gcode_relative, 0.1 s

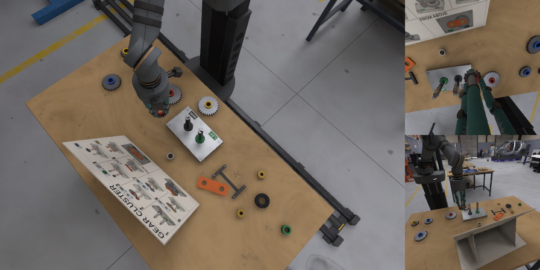R 569 312 179, 0 0 -100, 58 -82 0, 32. Base. Camera 721 664 953, -24 -22 -94, -74 68 3

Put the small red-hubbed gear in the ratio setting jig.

G91 G1 X-9.7 Y19.8 Z1.5 A0.0 B0.1 C2.2 S23.8
